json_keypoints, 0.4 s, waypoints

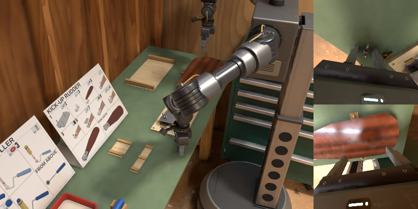R 378 -297 203, 0 0 -100, -2 -100 0, 110. L 340 387 12, 0 0 -100, 42 -91 0, 40. Base. Camera 90 1534 1124, 24 -77 -59, -95 -30 0
{"right": {"points": [377.4, -297.3, 322.9, 379.2, -232.1, 203.1, 376.3, -362.1, 202.8]}, "left": {"points": [340.1, 387.4, 132.4, 352.4, 359.9, 12.4, 327.5, 414.4, 12.3]}, "base": [0.0, 0.0, 0.000]}

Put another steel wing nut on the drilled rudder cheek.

{"right": {"points": [377.3, -297.6, 322.9, 379.2, -232.2, 203.1, 376.3, -362.1, 202.6]}, "left": {"points": [340.1, 387.5, 132.3, 344.0, 378.2, 12.3, 335.7, 396.4, 12.3]}, "base": [0.2, 0.0, 0.000]}
